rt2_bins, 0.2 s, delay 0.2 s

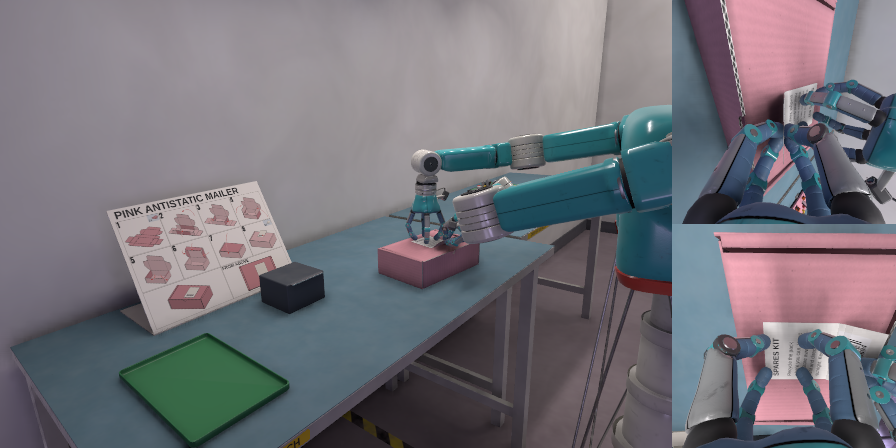R 586 -135 887, 1 0 -100, -43 90 0, 44, tips 0 -28 123, 29 0 123, 0 29 123, -28 0 123. L 509 -106 897, 69 -27 -67, 70 50 52, 0, tips 0 7 122, 7 0 123, 0 -7 123, -8 0 122. Base. Camera 153 1050 1282, 51 -82 -27, -86 -51 -5

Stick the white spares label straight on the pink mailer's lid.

0 128 128 128 128 128 128 162 128 128 128 128 128 128 128 128 128 128 128 128 128 128 128 128 128 128 225 128 132 129 132 128 129 128 123 129 125 128 129 128 128 128
